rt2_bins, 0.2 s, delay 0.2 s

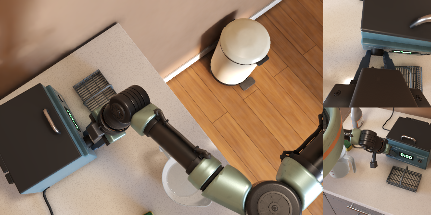R 554 -276 61, 49 -16 -86, -7 -99 14, 30. Camera 471 -85 824, -14 -19 -97, -80 60 0

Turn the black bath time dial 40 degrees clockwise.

0 128 128 128 156 126 126 192
